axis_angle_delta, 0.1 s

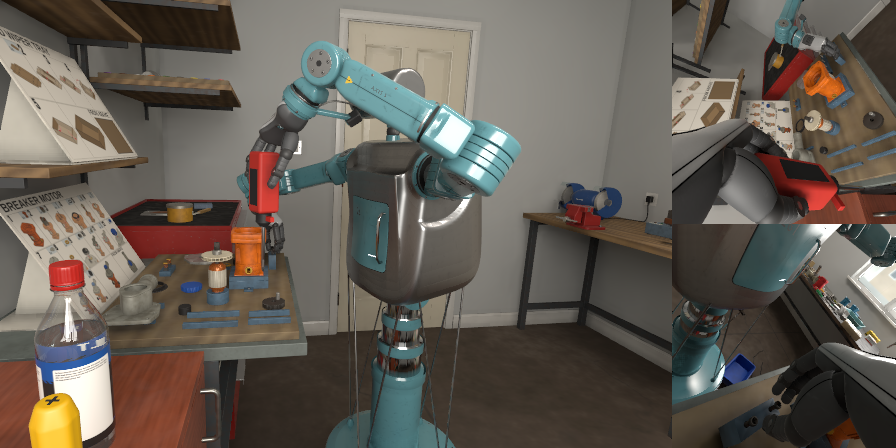R 361 -188 83, 0 0 -100, -26 97 0, 24, tips 15 27 124, 24 66 125, 6 66 126. L 505 259 330, 33 9 -94, -26 97 0, 36, tips 15 -20 124, 21 -71 126, 4 -72 125. Base. Camera 693 963 392, -42 -89 -19, -91 42 3

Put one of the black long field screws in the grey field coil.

right position: 0.0 0.0 0.0; gripper: 1.4; thumb: 0.0 0.5 0.0; index: 0.0 -0.4 0.0; middle: 0.0 -0.5 0.0
left position: 0.0 0.0 0.1; gripper: 2.2; thumb: 0.2 -2.6 -0.7; index: -0.1 1.8 -0.5; middle: 0.0 0.9 -0.3
base: 0.0 0.0 0.0
